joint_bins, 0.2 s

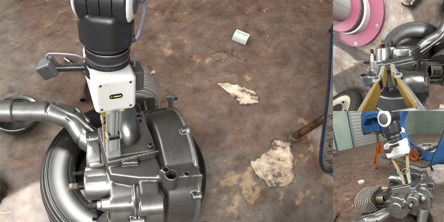R joints 32 101 72 -25 17 67, 348 -247 340, -20 -2 -98, 94 27 -20, 13. Camera 24 -275 871, 60 -11 -79, -4 -99 10

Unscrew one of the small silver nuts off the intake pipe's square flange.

129 128 128 128 128 62 12
